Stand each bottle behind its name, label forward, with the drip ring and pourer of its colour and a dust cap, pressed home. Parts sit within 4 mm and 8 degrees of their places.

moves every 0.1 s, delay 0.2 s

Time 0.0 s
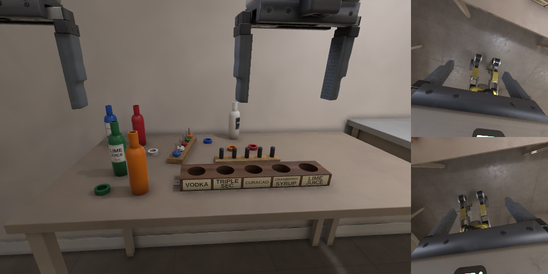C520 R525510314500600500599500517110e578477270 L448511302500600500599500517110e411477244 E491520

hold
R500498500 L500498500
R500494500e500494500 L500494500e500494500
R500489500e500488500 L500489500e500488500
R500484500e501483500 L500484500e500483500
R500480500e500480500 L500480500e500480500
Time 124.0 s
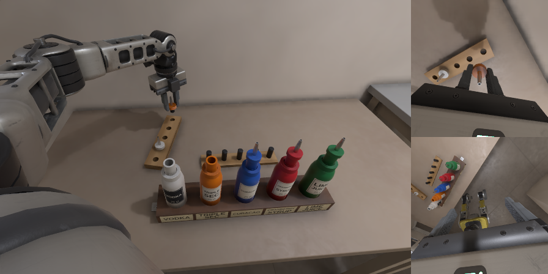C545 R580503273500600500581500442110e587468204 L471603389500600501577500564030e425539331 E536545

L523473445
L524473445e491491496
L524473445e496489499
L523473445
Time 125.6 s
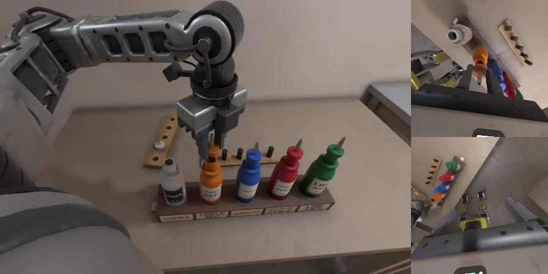C545 R580503273500600500581500442110e587467204 L502575315500600500577500564030e433532335 E536545

L500502501
L500504502
L500509502
L500514500
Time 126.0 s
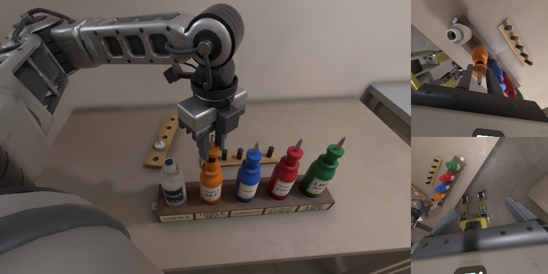C545 R580503273500600500581500442110e587467204 L502576316500600500577500564030e433532335 E536545

L500517500
L500518500
L500518500
L500520500
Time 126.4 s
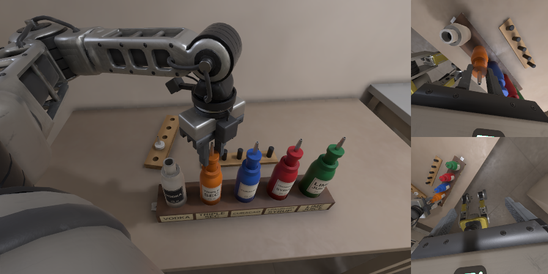C545 R580503273500600500581500442110e587468204 L502582316500600500577500564030e432535334 E536545

L500522501e500506499
Le500505499
L499519500
hold
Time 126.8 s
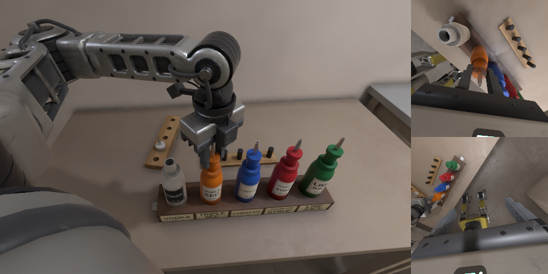C545 R580504273500600500581500442110e587468205 L502584317501600501576499564031e433536335 E536545

L499516500
L499509500
L500502500499500501516
L500500500
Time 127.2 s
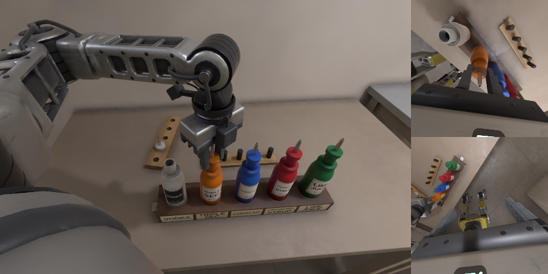C545 R580504273500600500581500442110e587468204 L502584316501600501576499564030e432535335 E536545

hold
hold
L500497500
L500486501
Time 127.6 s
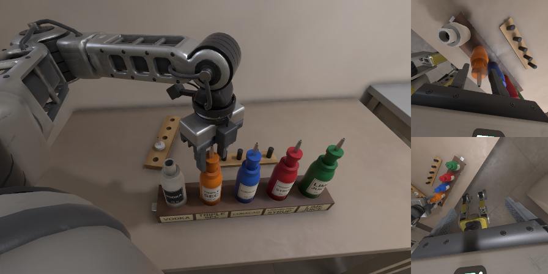C545 R580503273500600500581500442110e587468204 L502584316500600500576500564046e433535334 E536545

L500472501
L500461500
L497459502
L490474511499500499500
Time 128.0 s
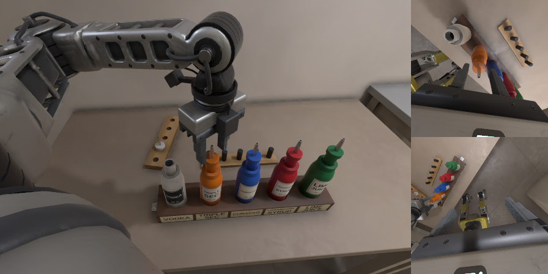C545 R580504273500600500581500442110e587468204 L502571316500600500576500564046e433531335 E536545

L482494521498500498500
L473513530497500498500
L467526537496500497500
L465533539496500497500
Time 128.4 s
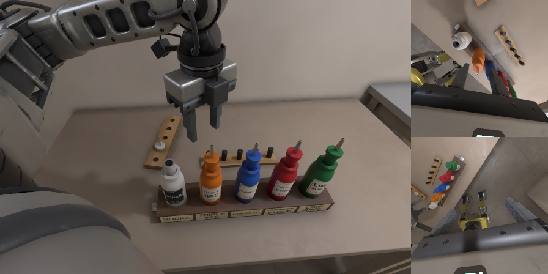C545 R580504273500600500581500442110e587468204 L493570326503600496576500564046e423530331 E536545

L465534539496500497500
L466534539497500497500
L466535539497500497500
L466536539497501497500
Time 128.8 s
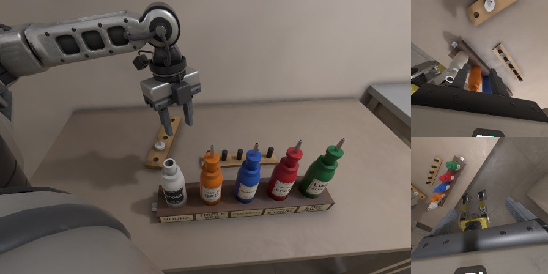C545 R580504273500600500581500442110e587468204 L478585343508599490576500565046e408533321 E536545

L466536538497501497500
L469540534497500497500
L474544529497500497500
L485541518
